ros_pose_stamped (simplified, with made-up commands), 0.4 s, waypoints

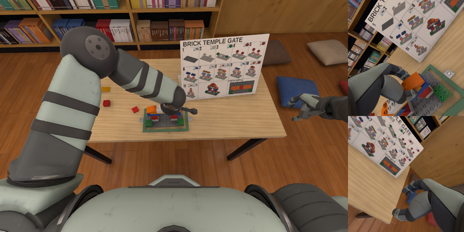R 389 -443 937, -1 1 -100, 98 -18 -1, 44, tips 13 11 104, 20 67 105, 5 68 105, -8 34 55. L 476 -1 823, -1 -1 -100, -100 -4 1, 26, tips 12 -18 104, 20 -57 105, 5 -57 105, -9 -36 47. Base. Head 0 62. Camera 116 -2 1423, 47 0 -88, 0 -100 0
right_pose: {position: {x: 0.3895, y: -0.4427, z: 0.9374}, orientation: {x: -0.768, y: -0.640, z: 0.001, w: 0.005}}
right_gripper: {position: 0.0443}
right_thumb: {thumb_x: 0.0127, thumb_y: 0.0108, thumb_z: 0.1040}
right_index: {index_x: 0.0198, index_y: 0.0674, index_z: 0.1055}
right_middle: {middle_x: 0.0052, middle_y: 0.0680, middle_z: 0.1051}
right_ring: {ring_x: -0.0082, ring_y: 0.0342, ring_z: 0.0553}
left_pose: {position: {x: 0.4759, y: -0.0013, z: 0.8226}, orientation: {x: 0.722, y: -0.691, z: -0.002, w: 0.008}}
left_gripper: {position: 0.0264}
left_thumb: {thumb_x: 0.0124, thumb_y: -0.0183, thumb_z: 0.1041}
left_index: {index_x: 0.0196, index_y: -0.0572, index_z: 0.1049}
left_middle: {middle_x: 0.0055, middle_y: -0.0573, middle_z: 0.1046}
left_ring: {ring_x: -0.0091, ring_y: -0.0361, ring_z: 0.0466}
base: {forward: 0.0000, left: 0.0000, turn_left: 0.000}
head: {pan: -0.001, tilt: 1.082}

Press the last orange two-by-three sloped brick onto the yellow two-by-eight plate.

right_pose: {position: {x: 0.3896, y: -0.4427, z: 0.9374}, orientation: {x: -0.768, y: -0.640, z: 0.002, w: 0.005}}
right_gripper: {position: 0.0441}
right_thumb: {thumb_x: 0.0128, thumb_y: 0.0106, thumb_z: 0.1041}
right_index: {index_x: 0.0198, index_y: 0.0680, index_z: 0.1054}
right_middle: {middle_x: 0.0051, middle_y: 0.0678, middle_z: 0.1050}
right_ring: {ring_x: -0.0082, ring_y: 0.0343, ring_z: 0.0549}
left_pose: {position: {x: 0.4754, y: -0.0010, z: 0.8241}, orientation: {x: 0.722, y: -0.692, z: -0.004, w: 0.009}}
left_gripper: {position: 0.0299}
left_thumb: {thumb_x: 0.0124, thumb_y: -0.0157, thumb_z: 0.1043}
left_index: {index_x: 0.0197, index_y: -0.0595, index_z: 0.1050}
left_middle: {middle_x: 0.0049, middle_y: -0.0595, middle_z: 0.1048}
left_ring: {ring_x: -0.0086, ring_y: -0.0357, ring_z: 0.0469}
base: {forward: 0.0000, left: 0.0001, turn_left: 0.000}
